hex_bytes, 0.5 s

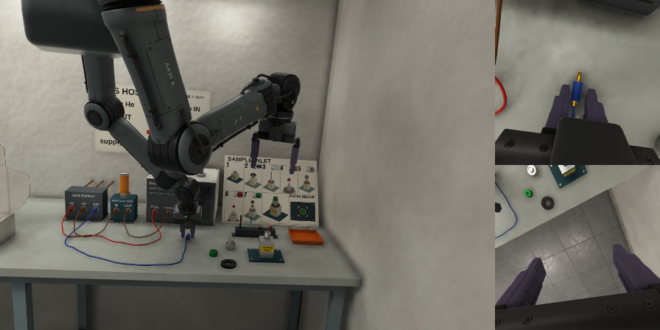R 85 203 941, -2 100 8, 98 4 -19, 94. L -177 545 1238, -2 91 41, 100 0 4, 23. Base. Camera 1373, 2 21 98, 100 -8 0

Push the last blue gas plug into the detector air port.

8008008008008008000007DA7FB861800800800FEB800800800
